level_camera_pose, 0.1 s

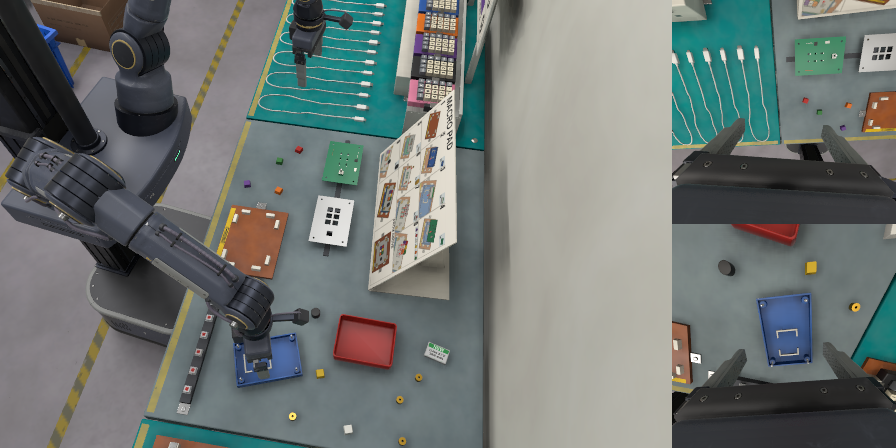R -130 1026 346, -1 100 1, 17 1 -99, 110. L -45 868 1008, 0 100 0, -30 0 -96, 110. Base. Camera 1912, 2 85 53, 100 -2 0
R467756336499600501517501401110 L489717502500600500470500404110 B500500500

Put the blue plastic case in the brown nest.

R469760335500600500519500402110 L489717503500600500471500404110
